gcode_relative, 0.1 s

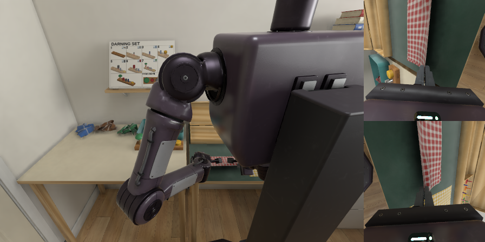R 319 -133 830, 63 -12 -77, 75 -14 64, 2. L 360 88 831, 63 -12 -77, -75 14 -64, 2. Base. Camera -291 289 1482, 86 -16 -48, -19 -98 -2

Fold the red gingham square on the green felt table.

T1 G91 G1 X-2.2 Y0.2 Z-2.6 A0.1 B-0.6 C0.1 S0.0
T2 G91 G1 X-2.6 Y0.4 Z-2.6 A0.0 B-0.8 C0.1 S5.1
